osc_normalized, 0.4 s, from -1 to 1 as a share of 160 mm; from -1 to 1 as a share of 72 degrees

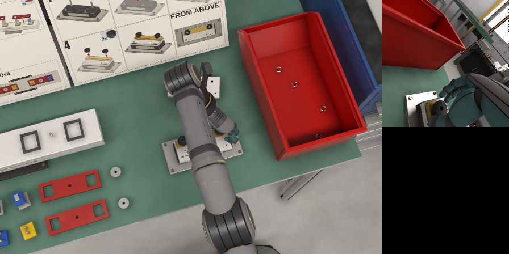R 495 -34 75, 0 0 -100, -81 -59 0, 35, tips 14 15 105, 20 62 106, 6 62 106. Base. Camera 172 149 1264, 28 -9 -95, -29 -96 1

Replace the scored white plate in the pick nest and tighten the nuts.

[0.002, 0.002, -0.003, 0.000, 0.000, 0.004, 0.34, 0.011, 0.040, 0.000, 0.000, -0.032, 0.000, 0.000, -0.033, 0.005, 0.000, 0.000, 0.000]
